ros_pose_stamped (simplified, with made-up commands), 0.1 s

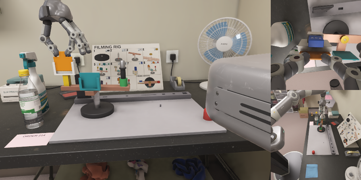R 734 321 272, -1 -4 -100, -49 -87 4, 21, tips 0 -24 175, 30 94 177, 0 20 178, -30 94 176. Camera -33 357 330, 87 -39 -30, -42 -91 -2
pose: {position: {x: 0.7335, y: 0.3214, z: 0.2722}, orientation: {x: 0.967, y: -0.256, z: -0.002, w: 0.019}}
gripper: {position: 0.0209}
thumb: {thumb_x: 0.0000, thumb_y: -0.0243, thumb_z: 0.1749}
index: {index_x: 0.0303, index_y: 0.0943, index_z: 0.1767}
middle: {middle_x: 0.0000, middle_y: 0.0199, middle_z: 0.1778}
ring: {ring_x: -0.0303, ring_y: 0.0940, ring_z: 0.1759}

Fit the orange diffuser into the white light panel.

pose: {position: {x: 0.7336, y: 0.3216, z: 0.2660}, orientation: {x: 0.966, y: -0.256, z: -0.002, w: 0.019}}
gripper: {position: 0.0063}
thumb: {thumb_x: 0.0000, thumb_y: -0.0144, thumb_z: 0.1715}
index: {index_x: 0.0303, index_y: 0.0942, index_z: 0.1768}
middle: {middle_x: 0.0000, middle_y: 0.0045, middle_z: 0.1725}
ring: {ring_x: -0.0303, ring_y: 0.0941, ring_z: 0.1758}
